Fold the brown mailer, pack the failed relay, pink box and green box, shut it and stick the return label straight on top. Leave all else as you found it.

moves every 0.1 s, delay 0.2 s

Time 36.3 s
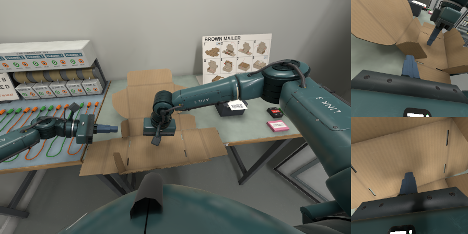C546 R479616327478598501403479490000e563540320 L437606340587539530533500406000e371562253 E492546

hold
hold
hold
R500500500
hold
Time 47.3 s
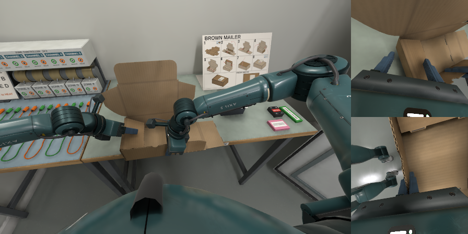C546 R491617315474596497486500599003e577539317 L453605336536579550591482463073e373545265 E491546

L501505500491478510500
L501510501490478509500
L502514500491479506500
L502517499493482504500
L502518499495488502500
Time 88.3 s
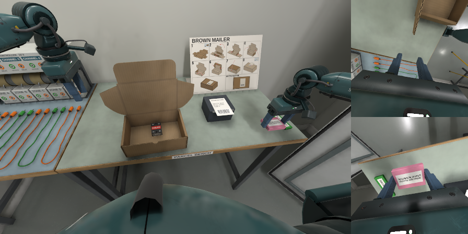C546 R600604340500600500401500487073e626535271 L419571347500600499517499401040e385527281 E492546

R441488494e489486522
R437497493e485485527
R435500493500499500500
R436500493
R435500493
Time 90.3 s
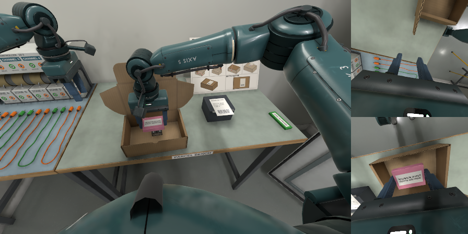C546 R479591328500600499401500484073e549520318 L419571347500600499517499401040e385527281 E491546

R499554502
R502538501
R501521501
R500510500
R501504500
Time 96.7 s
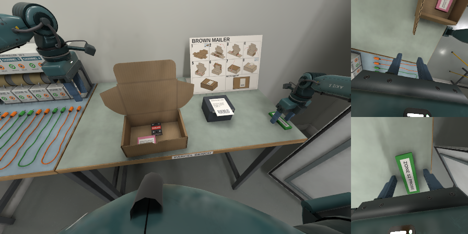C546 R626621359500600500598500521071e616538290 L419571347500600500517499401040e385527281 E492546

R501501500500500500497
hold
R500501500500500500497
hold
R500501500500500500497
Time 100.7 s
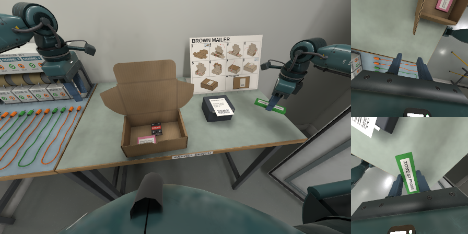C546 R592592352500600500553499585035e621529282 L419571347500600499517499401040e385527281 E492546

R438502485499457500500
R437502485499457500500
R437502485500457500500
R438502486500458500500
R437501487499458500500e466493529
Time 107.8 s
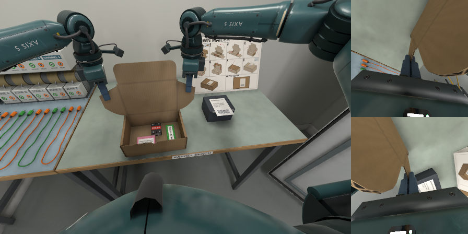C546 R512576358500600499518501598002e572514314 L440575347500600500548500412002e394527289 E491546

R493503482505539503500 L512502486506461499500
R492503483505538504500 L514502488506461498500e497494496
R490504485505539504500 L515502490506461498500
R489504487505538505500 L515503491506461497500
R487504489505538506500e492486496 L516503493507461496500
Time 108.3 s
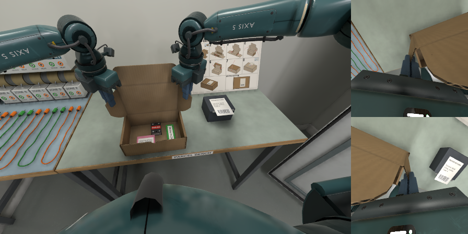C546 R509577348498600509576496564002e576508311 L446575339499600509593505464002e390526285 E492546

R487504490505538507500 L516503495507462495500
R491507489509530507500 L513505494511471497500
R497512486516516506500 L508510489517485500500
R502515483521504504500 L504514484522496503500
R504517484521499503500 L502515484522500505500
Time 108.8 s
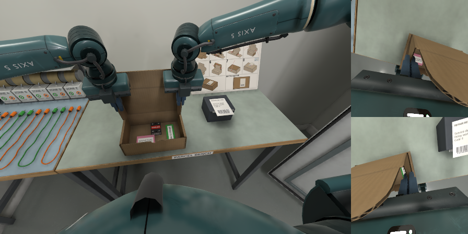C546 R503579342496597524600502509002e573501308 L453578335496597524597498523002e390525285 E492546

R504517486520499502500 L502516487520501505500
R504517489519499502500 L501516489519502506500
R502514492514499501500 L501513491515502505500
R500507496507500501500
hold
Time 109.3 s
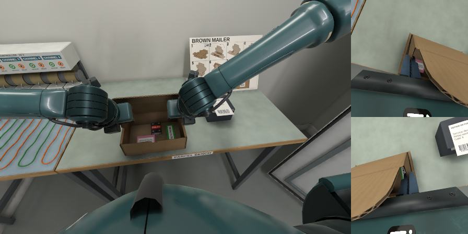C546 R505588335490580559599503512002e571498307 L454586328491581558598496520002e386529282 E491546

R500501500499500500500
hold
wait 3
R499501500 L500500501500499500538
hold
L500500500
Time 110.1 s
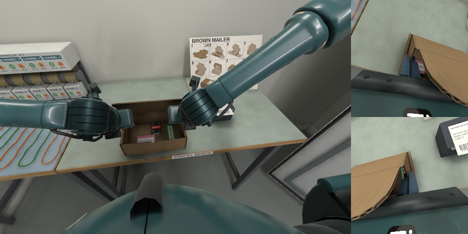C546 R505588335490578561599503512002e570499308 L454587327491579561598497520002e386530283 E492546

hold
hold
hold
hold
hold
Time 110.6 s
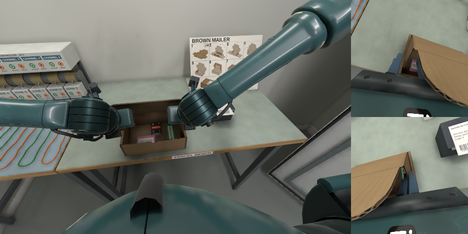C546 R504588335490578561599503513002e569499308 L454587327490579561598497520040e387530283 E492546

L499493494493500497500
L496480482481499492500e487483483
L490475477475498484500
L483483481476497477500
L477492488479496472500
L476495491481495469500
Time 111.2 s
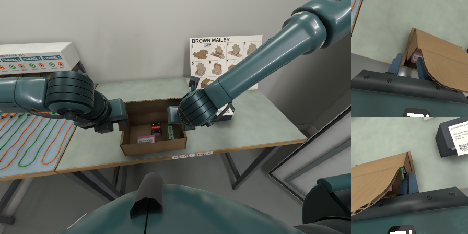C546 R504589335490578561599503512002e569499308 L452581322499591543597491523040e381526277 E492546

L482494493483494469500
L491492496485494469500
L498490499486493468500
L502489501487493468500
L505488502487493468500
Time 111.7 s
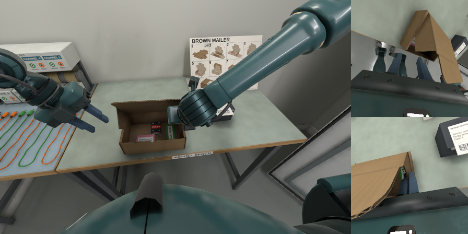C546 R504589334490578561599503512002e569499308 L443576317545588514579453540040e368535255 E492546

L507487503488493468500
L508485504488492467500
L509485505488492467500
L513484506489492467500
L518485507489493468500
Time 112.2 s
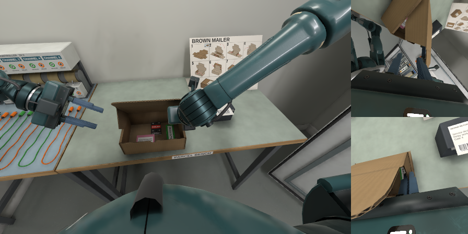C546 R504589334490578561599503512002e569499308 L445569319586551506537431562040e366542248 E491546

L526487508490494472500e503514507
L535492508493495479500
L531496505495497487500
L516499502
hold
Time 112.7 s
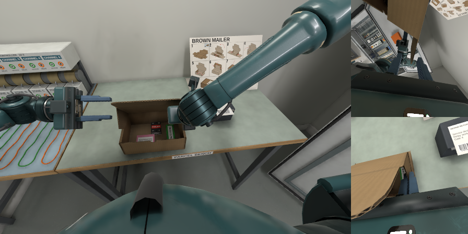C546 R504588334490578561599502512002e569499308 L456563323599505512494436577040e367549250 E492546

hold
L500500500
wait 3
R500501501499500501540 L500500500500500500460
R500501501499500501540
R500500501499500500540
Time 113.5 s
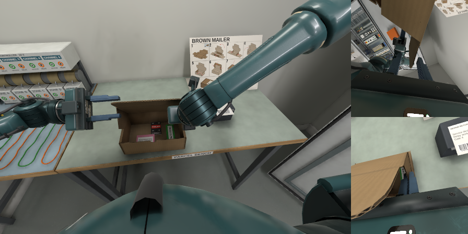C546 R504588334490578561599503512002e569499308 L460562323599500513490439578040e368551252 E492546

R500499501500500500540
R500499500500500500540
R500500500500500500540
R500500500500500500540
R500500500500500501540
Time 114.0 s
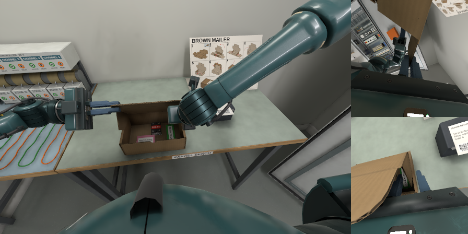C546 R504588335490579561599503512036e570499308 L460562323599500513490439578006e368551252 E492546

R500500500e499496498
R500500500500500500500e498497499
hold
hold
hold
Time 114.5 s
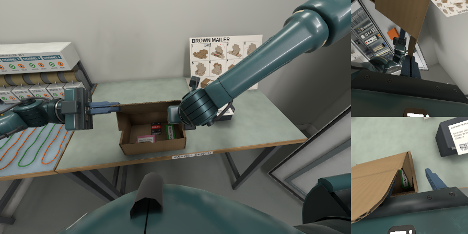C546 R504589334490579561599503512085e569498308 L460562323599501513490438578002e368551252 E491546

hold
R506492495492501500500e519500495
R517478484479501501500e549505486
R529471483471498503500e571513478
R539476491473493505500e575522472
R534480504480484505500
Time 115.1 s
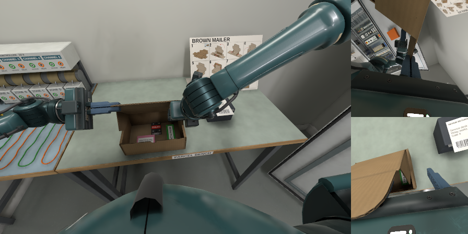C546 R506586333491583555599504511089e579499305 L460562323599501513490438578002e368551252 E492546

R518482510488473502500
R502481513495465499500 L499502499507501500500
R494482513499463498500 L497505496520503502500
R489482512500462498500 L497510493532504503500
R486483511500462498500 L498515490537502504500
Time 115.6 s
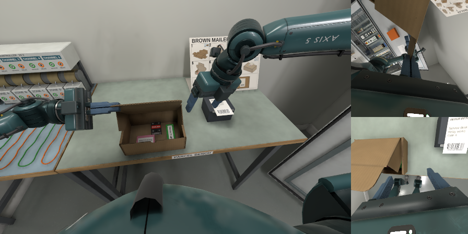C546 R520573333477596516590515541089e602508296 L460562323599501513491436576002e368551252 E491546

R475485505501464498500e475497517 L500518488539501504500
R461489497501467499500e464493520 L501520489540500504500
R449493490501471499500 L501521491539500505500
R443497486500475499500 L501522493539500505500
R440499483500477499500 L500522496540500505500
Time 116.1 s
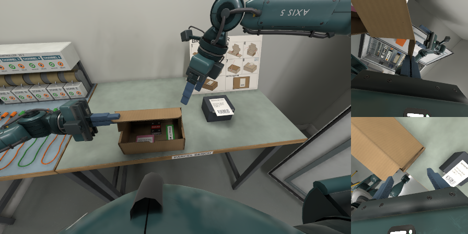C546 R509565336474597499546514587089e591508304 L459570318600500510497403524002e368557248 E491546

R440499483500478499500 L500521498540500505500e504512500
R441501484501478499500 L500521501540500505500e504511501
R443507485501479499500 L500520503539500505500
R454519489500484500500 L500519505539500505500
R472534496500491500500e471516505 L499518506540500506500
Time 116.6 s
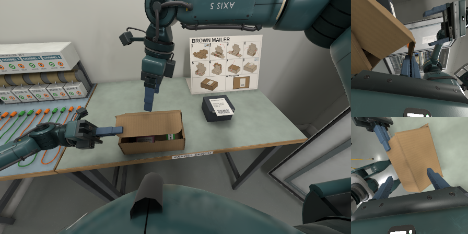C546 R478564328479597488506513599089e563508314 L460581316600499510504410456002e370563247 E491546

R487542502 L500512504
R494543503 L500501498497500501500
R497532502 L501491494475500499500
R499516501 L501485492465500498500
L501487493470500498500
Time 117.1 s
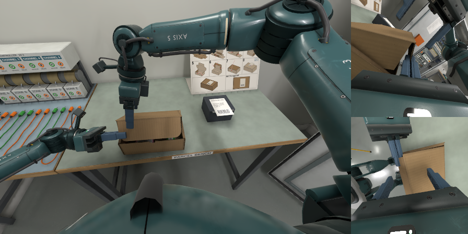C546 R464578326481597485490513599089e547516317 L459588318599499510507441420002e372569247 E491546

R500500500 L500494496484501499500
R500500500 L500498498495501500500
hold
L500500499
hold
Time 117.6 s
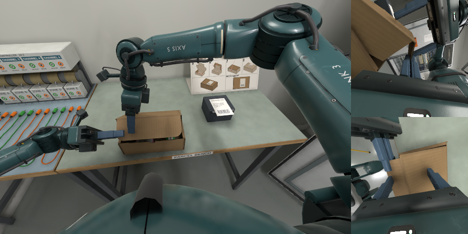C546 R463585326481597485490513599090e547519318 L460583315599499510504412452002e370564246 E492546

hold
hold
R499503500499500500500 L500500499501501501512
R497506500498501500500
R497505500498501500500
R498503500 L497500500
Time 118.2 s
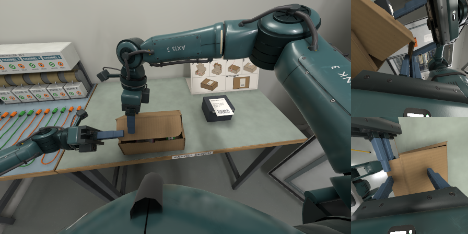C546 R463585326481597484491514599090e546519318 L460583315599499510504412452009e370564246 E492546

L482500499
L466501499
L460504505504500503500
L464507515509500506500
L476513532517500511500
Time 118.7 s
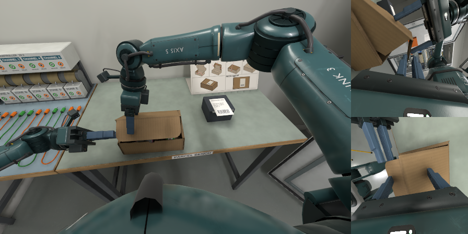C546 R462586326481597483491516598090e546520318 L451583315600500510505413451014e368562244 E491546

L487518546523500516500
L493521555527500518500e515508538
L493522558528499519500
L492522559529499520500
L492522558529499520500
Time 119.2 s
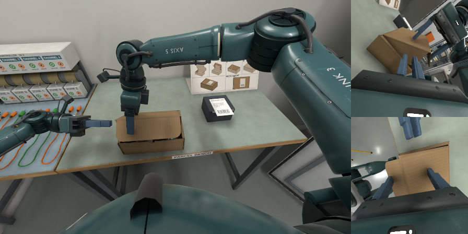C546 R462586326481597483491516598090e545520318 L441590332598517513521435427014e372565254 E492546

L495521558528500519500
L501521555526501518500
L519519541519503512500
L537518523511506506500
L547515510504508503500
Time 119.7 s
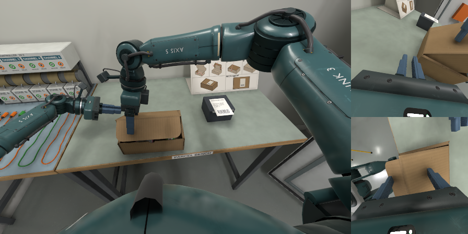C546 R462586326481597483491516598090e546520318 L440602365587539528533493406014e385568273 E492546

L546512503501509501500
L531508494500511500500
R500502501501500500500 L515505487500513500500
R500506503504500501500 L505502483500514500500
R500511505508500501500 L504501483500513500500
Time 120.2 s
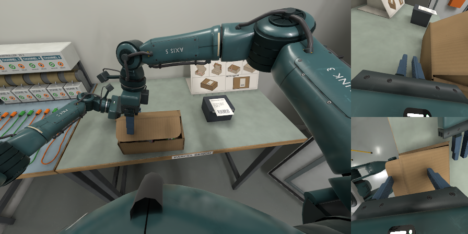C546 R462586326481597483491516598090e545520318 L459608366590541516517500401014e399571285 E491546

R500514507509500501500 L503501490500509500500
R499514509507500501500 L502501495
R499512511
R499511512501500500500
R499510511
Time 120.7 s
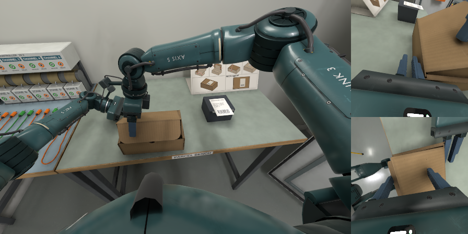C546 R462591329479598493491505599090e546520318 L461608361591541502502501400013e403570288 E492546

R499509509502500500500
R499509504505500500500
R500509500509500501500
R500510497513500501500
R501509497513500501500
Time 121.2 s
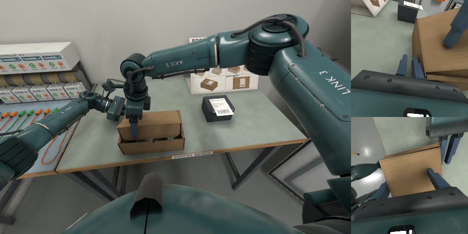C546 R462595332480598497491501600090e545522318 L461608361591541501501500400013e403570288 E491546

R501506496506500501500
R501503496498500500500e500500500
R500502497496500500500e499501500
hold
hold
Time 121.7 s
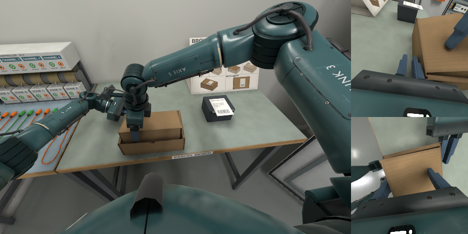C546 R462597330478597509491489599091e545518318 L461608361591541501501500400013e403570287 E491546

hold
hold
R504502490488499499519 L490479503499499500500
R507502483480499498500 L480459506499497501500
R507506484482499498500 L478454504496491504500e469475488
R503510490491500498500 L484467497492484507500e462478478
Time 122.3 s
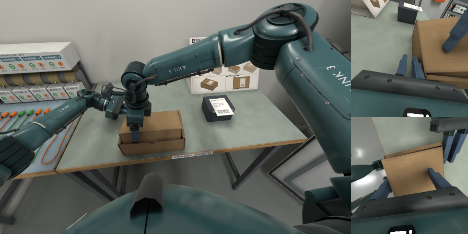C546 R462597329478598504491494599093e545519318 L460606361591541501502499400014e402569287 E491546

R502511494496500499500 L490477491490479509500e460478472
R503507494 L494485488490477510500
R514486492496502501500 L496490487489477510500
R527466491494506504500 L496491487489478509500
R537464495491514510500 L497491486489478509500
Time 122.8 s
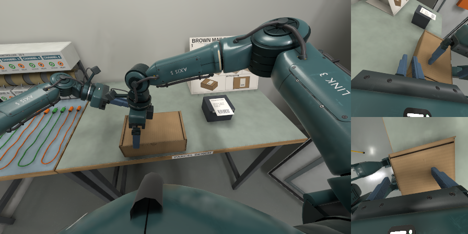C546 R465599324480597489490509599110e547523319 L452589359580555523535488407014e383557277 E491546

R543477498488520515500 L498492485489477509500
R545487500486524518500 L500493485489477510500
R544491501486525518500 L502494485489477510500
R543492502486524518500e572519470 L507495485489477509500
R542493504486524518500e568521463 L511498484489476509500
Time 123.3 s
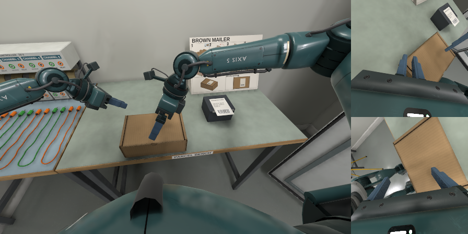C546 R485586323454587483517527595110e578522315 L451585351557573538570481431014e375544269 E492546

R542494505486524518500e560523458 L519500484489476509500
R541495506487524518500e554523453 L524502483489476509500
R538496507487524518500e544521453 L527503483489477509500
R535498509487524518500 L527503483489477510500
R534500510487524518500 L528504482489477510500
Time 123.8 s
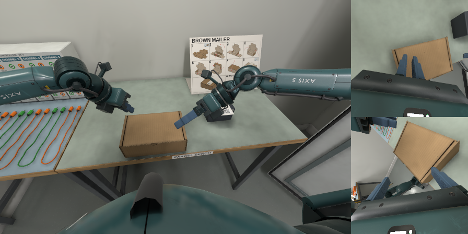C546 R507582325423563493541557571110e612533295 L459585342527588539594485469014e381534277 E491546

R534501511487524518500 L530507481490478509500
R533501511487524518500 L532520484492482506500
R533501511487524518500 L531531488494488504500
R534501512486524518500 L520530493496494502500e526510515
R535501512487524518500 L508521497499498501500
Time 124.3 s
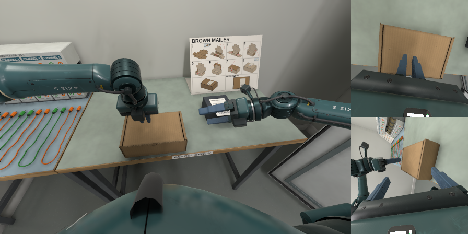C546 R525583330409536519541584535110e626541271 L475592333500596528600498506014e401529294 E491546

R536502512487524518500 L500513500
R537503513486525518500 L499509500
R540507515486525518500 L500505500
R542514517488523517500 L498499501
R541528522492517512500 L486482506
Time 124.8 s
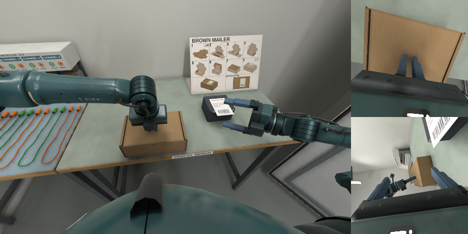C546 R542584336415518549522598502110e631540256 L478600331497597526600500510014e408533298 E492546

R535538523495510507500 L471465514
R521528515 L457467523
L450480529
L446487532499500500500
R499499500 L449489531
